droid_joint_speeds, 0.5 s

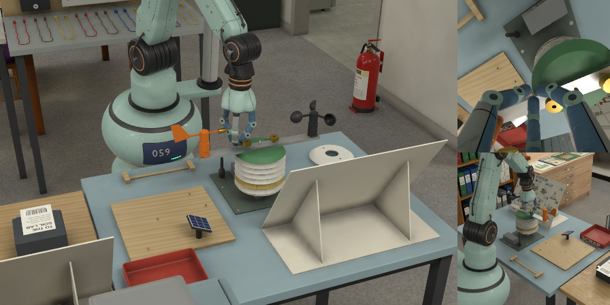R joints -18 10 116 -8 47 -6, 380 112 187, 1 -6 -100, 87 50 -2, 10, tips 0 -13 147, 11 6 147, -11 6 147. Torso joints 260. Base. Camera 1753 -447 979, -81 32 -49, 37 93 0

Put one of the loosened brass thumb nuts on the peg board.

[0.00, -0.02, -0.01, 0.01, 0.03, -0.01, 0.80, 0.000, -0.024, -0.001, 0.023, 0.014, 0.000, -0.016, 0.014, -0.003, 0.000, 0.000, 0.000, 0.000]
